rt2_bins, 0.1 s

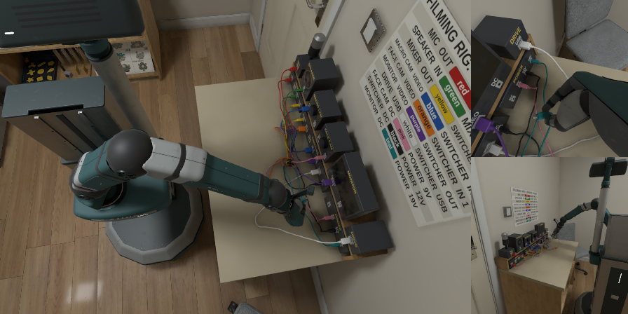R 217 637 116, -45 59 -67, 83 1 -55, 0, tips 2 39 122, 17 53 124, 7 45 63. Base. Camera 366 353 996, -37 10 -92, 17 99 4

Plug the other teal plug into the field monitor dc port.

0 130 133 128 124 131 125 255 129 129 127 128 127 127 128 128 128 128 128 128
